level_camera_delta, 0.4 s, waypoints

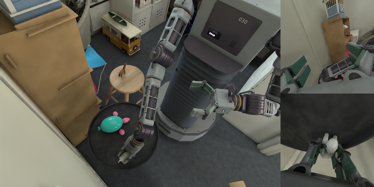R -9 986 221, -40 84 -36, 67 0 -75, 39. L 245 537 345, -98 11 14, 14 -3 99, 112. Camera 1527, 7 83 55, 100 -8 0

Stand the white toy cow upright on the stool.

R500444513499506500485 L500500500500500500500
